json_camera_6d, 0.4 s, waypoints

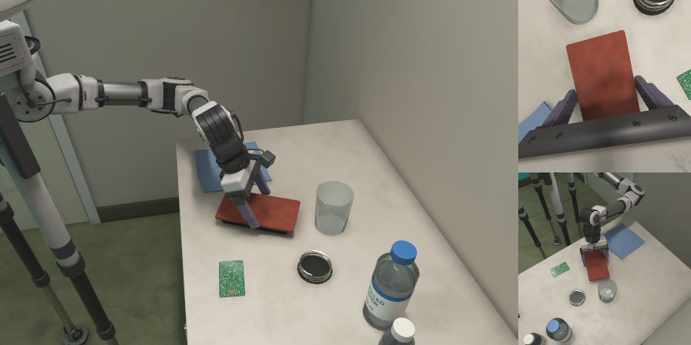R 0 76 907, 39 76 52, -24 63 -74, 97. Camera 678, 0 -77 -64
{"arm": {"position": [0.000, 0.076, 0.907], "rotation": [0.888, -0.167, -0.429, -0.240, 0.627, -0.741], "gripper": 0.097}}

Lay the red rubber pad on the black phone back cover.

{"arm": {"position": [-0.002, 0.088, 0.925], "rotation": [0.888, -0.167, -0.429, -0.240, 0.627, -0.741], "gripper": 0.091}}
